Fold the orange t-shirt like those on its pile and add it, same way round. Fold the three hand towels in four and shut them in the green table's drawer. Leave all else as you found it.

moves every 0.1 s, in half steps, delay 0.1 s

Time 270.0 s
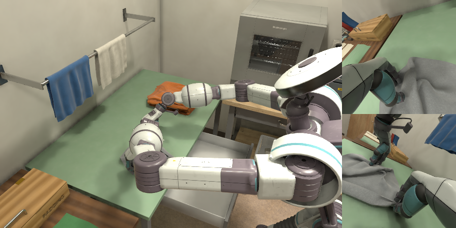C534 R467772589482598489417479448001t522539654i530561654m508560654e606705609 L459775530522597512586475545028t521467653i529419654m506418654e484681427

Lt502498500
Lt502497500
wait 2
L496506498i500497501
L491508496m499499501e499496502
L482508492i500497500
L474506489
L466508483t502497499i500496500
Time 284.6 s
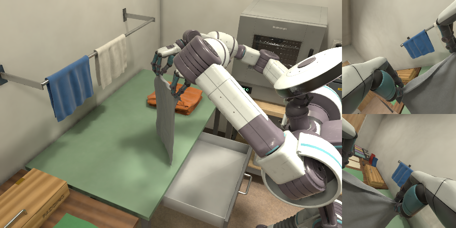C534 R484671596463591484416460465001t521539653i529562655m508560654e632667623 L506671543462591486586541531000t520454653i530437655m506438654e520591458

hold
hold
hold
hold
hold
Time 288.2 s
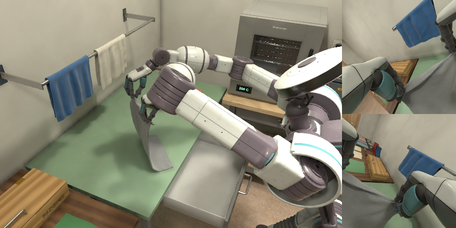C534 R449699581477597489411474462001t521539654i529561654m508560654e594672612 L471698529476597491590525535000t520454653i530437655m506438654e500608439

R437554473504500495500 L436558473504498495500e475536472
R443554476 L442560473502498494500
R446554479503502497500 L446558475502498496500
R450550481503502497500 L448554478503498497500
R454546480503500497500 L452550480503498497500e485530485
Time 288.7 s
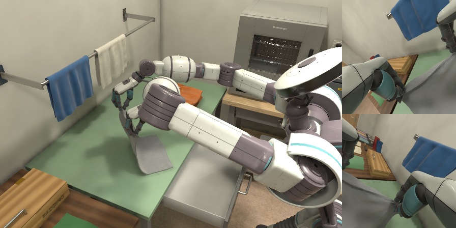C534 R433714574481598491410479462001t521539654i529561654m508560654e577676602 L455714522481598492591520536000t520454653i530437655m506438654e493618432

R460544483 L457548479
R462538486503500499500 L462542482501498498500
R468534489e469506471 L469540485
R474528489 L474532489501500498500
R486516496 L486520492
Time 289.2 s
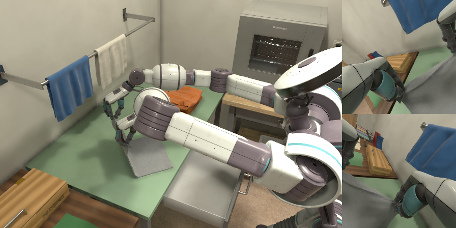C534 R422725569484598493410482461001t521539654i529561654m508560654e566680592 L445725518484598493591518538000t520454653i530437655m506438654e489626429

L495510496
hold
R502498501501500498500
hold
R500500500500500500500
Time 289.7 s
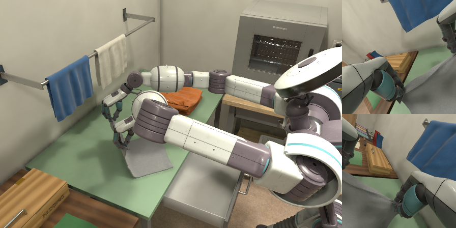C534 R421727569484598493409483461001t521539654i529561654m508560654e564680590 L443727517484599493591517538000t520454653i530437655m506438654e489628428

hold
hold
hold
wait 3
R501498503
hold
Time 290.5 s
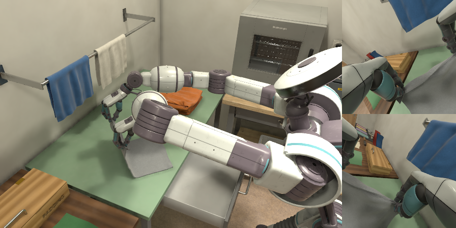C534 R420727569484598493409483461001t521539654i529561654m508560654e564680590 L443727517484599493591517538000t520454653i530437655m506438654e489628428

hold
R511500505 L510504502
R523504512 L522506509
R536508517 L533510514
R543508521500502500500 L538512518e505498519
R546512524 L542516520500502500500e507496525
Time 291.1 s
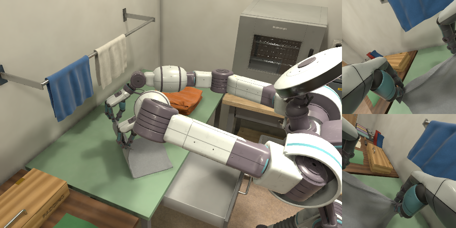C534 R424728570484598493409483461001t521539654i529561654m508560654e568681594 L446728519484599493591517538000t520454653i530437655m506438654e489628430

R549512523 L546516520e506500527
R553524523 L550526519
R554518525e554502536 L551520524
R559528525498502499500 L556530522498502499500e494534524
R561532526 L558534522e490552518
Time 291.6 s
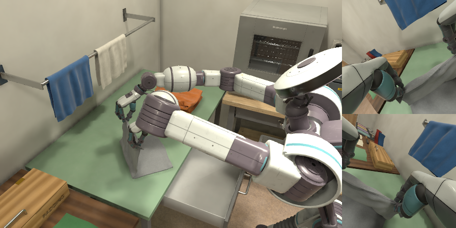C534 R439734577484598494409483463001t521539654i529561654m508560654e581683603 L460733525484598494591517538000t520454653i530437655m506438654e490629437

R562538524 L557542520498502499500
R559536525499500502500 L554542521499502502500
R562554524 L558556518
R557552524 L554552521
R550550521499502502500 L549552518499500502500e508534543
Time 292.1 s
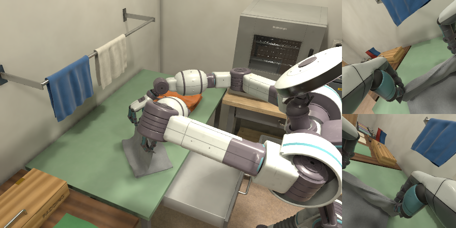C534 R454745583483598494409481464001t521539654i529561654m508560654e597688611 L475745530483598494591518536000t520454653i530437655m506438654e490640445

R547554518 L544556514e510534543
R541552515 L540556513e502556527
R535548515 L534552512e497572516
R531552513 L531556509e501564518
R526552511497498501500 L527556509499502502500e507546525
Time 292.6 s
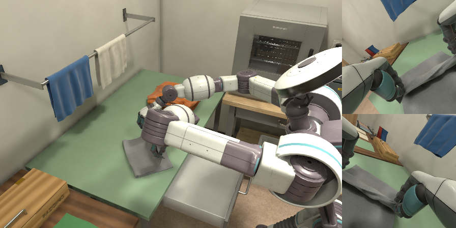C534 R465759587482598494408481465001t521539654i529561654m508560654e608693614 L486758535482598493591519536000t520454653i530437655m506438654e491653453

R523544512 L522550509e511534526
R524546510499500502500 L521548507
R517536507 L516538504
R514534504 L514538502
R507520503 L506524501
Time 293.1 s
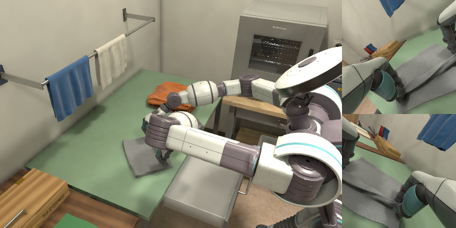C534 R470771589481598493409479464001t521539654i529561654m508560654e613699614 L491770537481598493591520535000t520454653i530437655m506438654e493663459

hold
hold
hold
R502500501501500498500 L501504498
R504500502t503524492i500490495m499500498 L503504499t504479492i499511495m500500498
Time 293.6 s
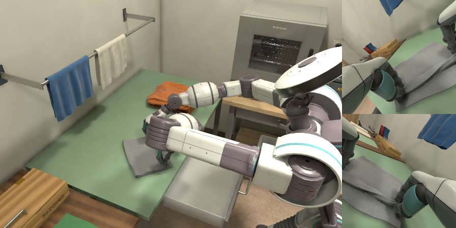C534 R471772589481598493409479465001t521539654i529561654m508560654e614700614 L492772537481598493591520535000t520454653i530437655m506438654e493665460

R506500502501500498500t501499499i501520503m498522502 L504504500499500497500t502506499i500483502m500485501
R507500503502500496500t501477500i500535501m498537502 L508504501500500496500t501531501i500464501m500463502
R509498504t500470500i499534500m499537500 L510504502502500496500t501537501i500463499m501468501
R512500503502500496500i499522498 L511502505502500496500t500529500m501480500
R516500504t500489500i500513499m500511499 L513502505t500511499i500490498m500488499
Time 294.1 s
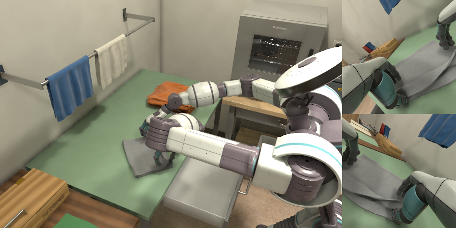C534 R473773590483598494408482464058t521518654i529595655m506598655e614699614 L494773538483598494592518535059t521483654i529401655m506404655e493666460

R517500507502500496500t500497500 L517500507502500496500e503498508
R520500509m500501500e512488507 L518500508
R521498507499500497500 L520498509502500496500
R523498508500500496500 L522500509
R525500508 L523500508501500498500
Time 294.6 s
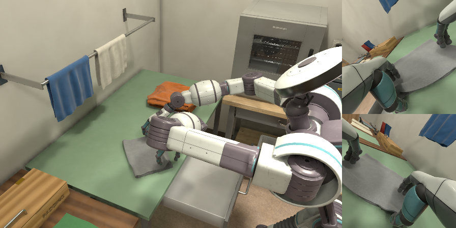C534 R477772592485599495408484464072t521511653i530604655m506604655e618697616 L498773539486599495592515536072t521488653i529396654m506395655e494666461

R524496510 L524498510501500498500
R524496510 L524494510
R521494507 L523492508
R520488509 L519488506
R515478506 L515480506
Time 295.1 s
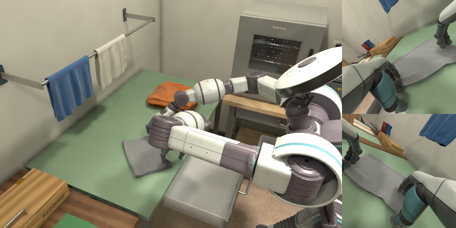C534 R484771594487599495408486464072t521511653i530604655m506604655e623695617 L505771542487599495592514536072t521488653i529396654m506395655e495667464

R511472505 L509472504e502478505
R508474501501506498500 L492474499500508500500
R507480499502514496500 L475480494501518498500
R505482493502518496500 L465482490500524496500
R503480493501520498500e508478506 L459482489500524496500
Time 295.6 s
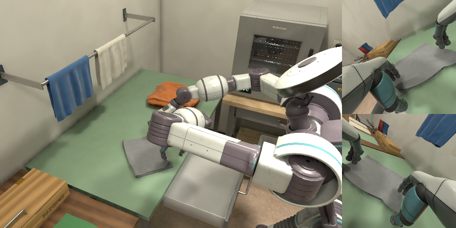C534 R487766595488599496406487469072t521511653i530604655m506604655e627692619 L504766542487599496594513530072t521488653i529396654m506395655e494662462

R506482492501522498500 L460482492502526496500e476486444
R508482492501522498500 L459482494502528496500e471502431
R507484490500524496500 L458484491502528496500e474502433
R505484487500524496500 L453484493502530496500e477500432
R504484484502524496500 L451482497502532496500e479506428
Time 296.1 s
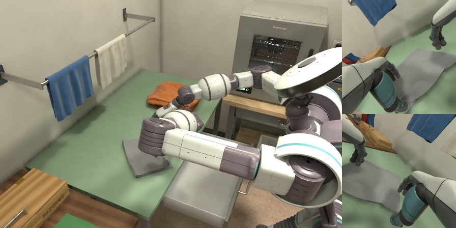C534 R489760593490599499401490491072t521511653i530604655m506604655e629688620 L492761540490599499599510503072t521488653i530396654m506395655e488658447

R507490483502526496500 L454490496502532496500e480506429
R504486484501526498500 L452488499503532497500e485490437
R505492483499526497500 L452492501502534496500e489484445
R505496478499528497500 L454496502501534498500e491486450
R501496477501528498500 L453498504501536498500e493490456
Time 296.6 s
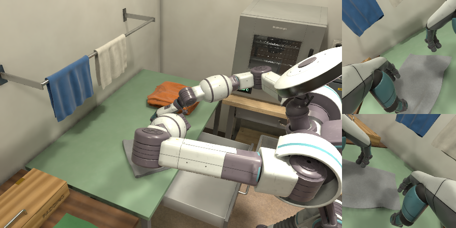C534 R490758589492600501401492515072t521511653i530604655m506604655e629689620 L480758540493600501596507473072t521488653i530396654m506395655e484657431

R499498476502528496500 L452498506502536496500e494488454
R500502474500528496500 L452500506502536496500
R498502473501528498500 L457502508502536496500
R498504473501528498500 L459504509502536496500
R496504472499528497500 L460506511501534498500e499492482
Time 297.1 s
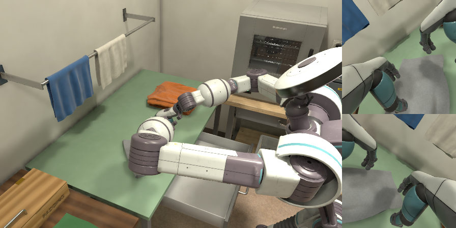C534 R490757583494600502408494538072t521511653i530604655m506604655e624693618 L469757541495600502584505446072t521488653i530396654m506395655e482654421

R495504472499528497500 L460506511501534498500e501488494
R495506472501528498500 L464506513501534498500
R493508471501526498500 L465506511501534498500
R491510470499524497500e453514482 L469508511501534498500
R490510472500524496500e451512482 L469510511501532498500e501502509
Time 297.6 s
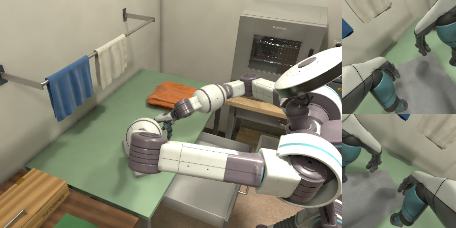C534 R489759575496600502422496562072t521511653i530604655m506604655e614698614 L458759545497600502560503420072t521488653i530396654m506395655e482652420

R489512474501524498500e452516480 L473512512499530497500e499518506
R488512473501524498500 L475512513499528497500
R488512473499522497500 L479512513501528498500
R489512476499520497500 L481510514502528501500
R490514478501520498500 L483512510502526501500
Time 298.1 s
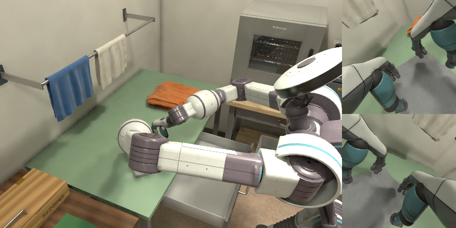C534 R486762568498600501437498578072t521511653i530604655m506604655e602702609 L452762548500600502536502407072t521488653i530396654m506395655e482655423

R489512480500518500500 L484514506500524500500
R492508488 L490508504e500532500
L497504501500506500500e501508503
hold
R503500499 L504502500
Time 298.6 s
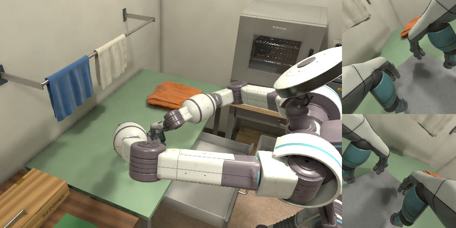C534 R484764564499600502445498584072t521511653i530604655m506604655e596706605 L449764549500600502522502403072t521488653i530396654m506395655e482664423

hold
hold
L497500501
R499500502
hold
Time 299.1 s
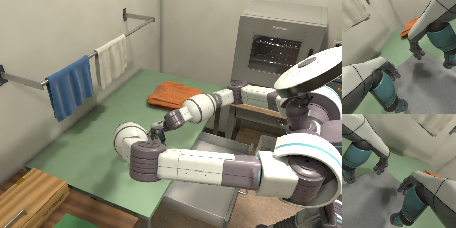C534 R484764564499600502445498584072t521511653i530604655m506604655e596706605 L449764549500600502522502403072t521488653i530396654m506395655e482664423

hold
hold
R500512500 L500512500
R500526500 L499524502
R500534500 L500532500
R499532502500502500500 L498530499
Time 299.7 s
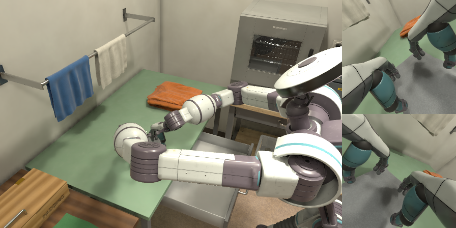C534 R484766564499600502445498584072t521511653i530604655m506604655e596707604 L449767549500600502522502402072t521488653i530396654m506395655e482666423

R500530500e497508497 L498528499
R498528499 L500526500
R498522499 L502522501
R500518500 L500516500e501502507
R501514498 L500514500e501500507
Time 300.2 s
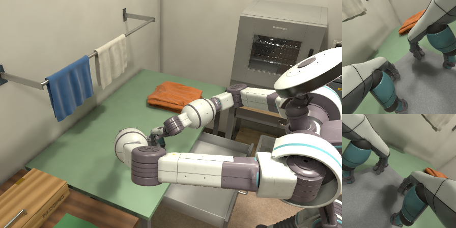C534 R484774564499600502446498584072t521511653i530604655m506604655e596710603 L449774549500600502522502402072t521488653i530396654m506395655e483671424

R501510498 L500510500e500504504
R500508500 L500508500
L500506500
Lt501500500
hold
Li501500501m501501500
L500506500t501499500
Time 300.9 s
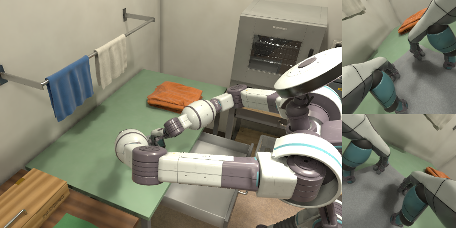C534 R484776564499600501446498584072t521512653i530604655m506604655e596711603 L449775549499600502522502403072t521489653i530396655m506396654e483671425

Rt500502500i500499500m500498500 Lt501497500i500502500m500502500
R500506500t500505500i500496500m500495500 Lt500494500i500504500m500505500
L500508500
Rt500505500i500496500m500495500 Li500505500m500505500
Rt500505500i500495500m500495500 Lt500495500i500505500m500505500
Ri500495500m500495500 Li500505500m500505500
Rt500504500i500495500m500495500 Lt500495500i500505500m500505500
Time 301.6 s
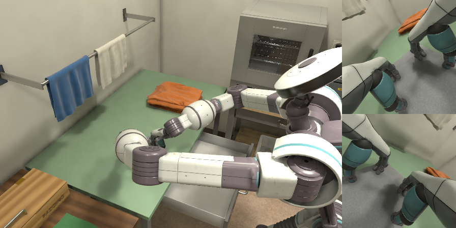C534 R484776564499600501446498584065t521515653i530601655m506599655e596711603 L449776549499600502522502403064t521485653i530400655m506400654e483671425

Rt500504500i500494500m500495500 L500508500i500505500m500505500
Rt500505500i500494500m500495500 Lt500495500i500506500m500505500
Ri500494500m500495500 Li500506500m500505500
Rt501505500i500494500m500495500 Lt501495500i500506500m500505500
Rt501505500i500493500m500494500 Lt501495500i499506500m500505500
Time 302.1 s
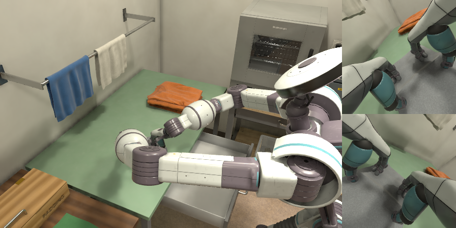C534 R484776564499600501446498584052t521519653i530592655m506591655e596711603 L449775549499600502522502402053t521481653i530408655m506408654e483671425

Rt500505500i500493500m500494500 Lt501495500i499506499m499505500
Rt500505500i500493500m500494500 Lt500495500i500507499m499505500
Rt500505500i500492500m500494500 Lt500495500i500506500m500505500
Rt500506500i500492500m500494500 Lt500495500m500505500
Rt500506500i500492499m500494500 Lt500495500i500505500m500505500
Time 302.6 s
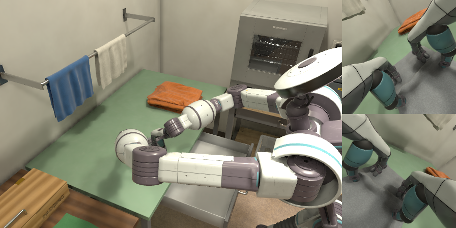C534 R484776564498600501446498584038t521525653i530583655m506583655e596711603 L449775549500600502522502402041t521477653i530416655m506415654e483671425

Rt500506500i500492499m500494500 Lt500494500i500506500m500505500
Rt500506500i500492500m500494500 Lt501494500i500506500m500505500
Rt500507500i500494500m500494500 Lt501494500i500506500m500505500
R501506503t500507499i500493499m499494499 Lt501493500i500507499m500505500
Rt500507499i500492499m499494499 Lt500493500i499508499m500505500
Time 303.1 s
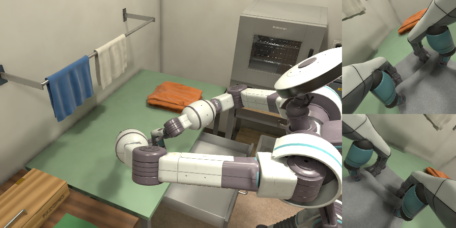C534 R484776564498600501446498584021t521532654i530572656m506574655e596711603 L449775550500600502522502402030t521472654i530422655m506421655e483671425

Rt500507500m500494500 Lt500493500m500505500
Ri499493499m500495500 Lt500492500i500506500m500505500
Rt500503500i499492499m500495500 Lt500497500i500506500m500505500
Rt500502499i499496499m500494499 Lt500498499i500507500m500506500
Ri500498499m500493499 Li500502499m500506500
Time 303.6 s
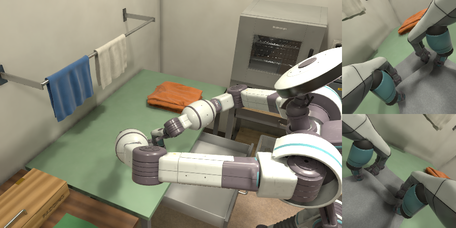C534 R484776564498600502446498584011t521536654i530566656m505568655e596711603 L450775550500600502522502402018t521467654i530429656m506428655e483671425

Rt501511498i500494498m500497498 Lm500506499
Rt502522494i499486495m501495496 Lm500507499
Rt503533490i498479492m501492495 Lm500504499
Rt504535488i498477490m501490495 Lt501486497i499508498m500504498
Rt504534487m501490495 Lt502474493i499515494m500507495
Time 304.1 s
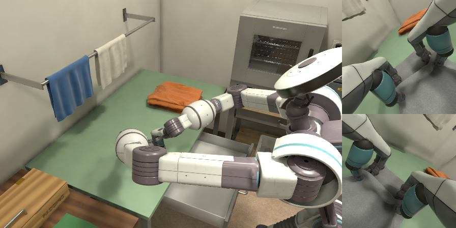C534 R484776564498600501446498584007t521538654i528564655m506565654e596711603 L450775550500600503522503402015t522468654i530431655m506434655e483671426

Rt505535487i502477490m501489495 Lt503466489i499520491m501510494
Li499518492m501510495
hold
Lt502470489
Rm501489495 Lt503469489i499518492m501511495
Li500519492
